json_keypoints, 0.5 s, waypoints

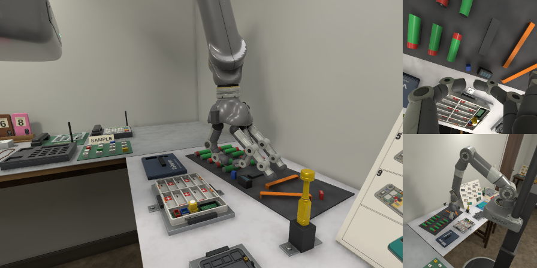R 508 21 54, 1 -4 -100, 32 -95 5, 13, tips 0 -19 158, 30 124 157, 0 17 160, -30 124 157. Camera 184 -407 270, 47 85 -24, 87 -49 -3
{"arm": {"points": [506.8, 26.1, 173.7, 503.0, 36.6, 53.1, 513.7, 5.1, 54.6], "thumb": [0.0, -19.5, 157.5], "index": [30.3, 124.3, 157.2], "middle": [0.0, 17.1, 160.0], "ring": [-30.3, 124.3, 157.1]}}

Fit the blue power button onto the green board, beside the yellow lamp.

{"arm": {"points": [523.8, 35.7, 155.4, 520.1, 45.4, 34.6, 533.5, 14.7, 36.4], "thumb": [0.0, -19.6, 157.7], "index": [30.3, 124.4, 157.0], "middle": [0.0, 16.5, 160.1], "ring": [-30.3, 124.5, 157.0]}}
